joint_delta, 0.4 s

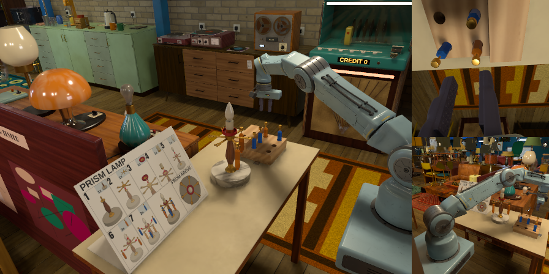R joints 24 64 -22 43 -5 94 14, 660 -347 203, -2 6 -100, 99 14 -1, 27. Torso joints 526. Camera 113 850 760, 52 -71 -47, -82 -56 -6

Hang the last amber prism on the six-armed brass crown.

R505530504494503437477500
